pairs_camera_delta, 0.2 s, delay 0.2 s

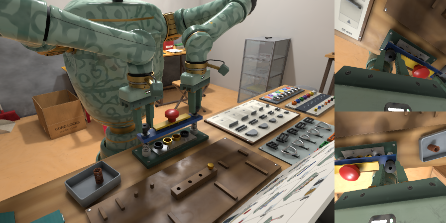R -64 40 592, 2 90 43, -72 31 -62, 28. L 92 -14 696, 3 91 42, -59 36 -73, 27. Base. Camera 1199, -2 -90 -43

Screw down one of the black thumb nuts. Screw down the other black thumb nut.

R: position x=+1 y=-1 z=+0 rotation rx=+0.6 ry=+46.8 rz=+22.6 grip=-28 | L: position x=+0 y=+0 z=+1 rotation rx=+1.3 ry=+47.2 rz=+22.2 grip=-27 | base forward=+0 left=+0 turn_left=+0.0
